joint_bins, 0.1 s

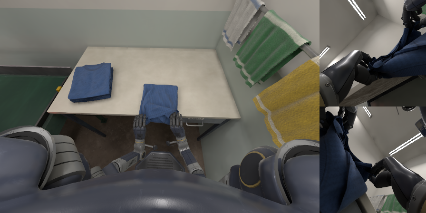R joints 27 -14 -29 51 -22 92 -31, 389 -75 842, 98 2 17, -16 50 85, 0, tips 16 44 122, 22 59 126, 4 58 126, -13 52 122, -28 54 109. L joints -48 -10 5 45 34 97 -25, 379 121 800, 100 1 -3, -3 5 -100, 26, tips 16 -31 122, 21 -71 125, 4 -74 125, -12 -74 122, -28 -76 110. Torso joints 603. Base. Head 3 60. Camera 98 4 1447, 50 2 -87, 5 -100 0

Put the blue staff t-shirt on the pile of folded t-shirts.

128 128 128 128 128 128 128 0 128 128 128 128 128 128 128 128 128 128 128 128 128 128 128 128 128 128 129 128 128 128 0 128 127 128 128 130 128 128 130 128 128 130 128 128 130 128 128 128 128 128 128 128
